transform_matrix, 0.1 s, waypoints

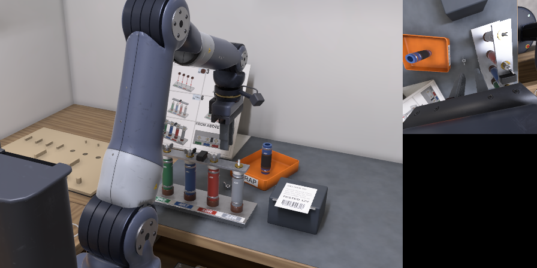R 507 -33 152, -1 0 -100, -100 -2 1, 24. Camera -504 -400 652, 84 36 -41, 40 -92 1
matrix: 0.022 -1.000 -0.006 0.507 -1.000 -0.022 -0.001 -0.033 0.001 0.006 -1.000 0.152; gripper: 0.024

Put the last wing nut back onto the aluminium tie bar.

matrix: 0.043 -0.999 0.001 0.530 -0.999 -0.043 -0.002 -0.033 0.002 -0.001 -1.000 0.063
